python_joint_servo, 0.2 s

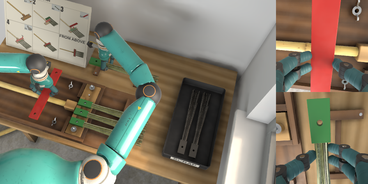R joints 118 59 -70 77 96 -99 58, 607 -198 95, 1 -1 -100, 97 -23 1, 17, tips 0 -17 144, 12 17 146, -12 17 146. L joints 129 50 -79 107 -76 93 -18, 450 49 83, 2 9 -100, -22 -97 -9, 33, tips 0 25 145, 12 -24 146, -12 -25 146. Torso joints 359. Base. Camera -141 -347 1269, 47 0 -88, 7 -100 4
right.servo_j([2.053, 1.032, -1.226, 1.339, 1.674, -1.726, 1.010])
right.gripper.move(0.017)
right.move_thumb(0.000, -0.017, 0.144)
right.move_index(0.012, 0.017, 0.146)
right.move_middle(-0.012, 0.017, 0.146)
left.servo_j([2.244, 0.874, -1.385, 1.873, -1.331, 1.616, -0.310])
left.gripper.move(0.033)
left.move_thumb(0.000, 0.025, 0.145)
left.move_index(0.012, -0.024, 0.146)
left.move_middle(-0.012, -0.025, 0.146)
torso.move(0.359)
base.move(0.000, 0.000, 0.000)

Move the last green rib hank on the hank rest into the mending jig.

right.servo_j([2.035, 1.129, -1.218, 1.599, 1.725, -1.722, 1.175])
right.gripper.move(0.002)
right.move_thumb(0.000, 0.004, 0.135)
right.move_index(0.012, 0.000, 0.139)
right.move_middle(-0.012, 0.001, 0.140)
left.servo_j([2.241, 0.873, -1.387, 1.873, -1.333, 1.614, -0.310])
left.gripper.move(0.018)
left.move_thumb(0.000, 0.010, 0.140)
left.move_index(0.012, -0.012, 0.142)
left.move_middle(-0.012, -0.013, 0.143)
torso.move(0.361)
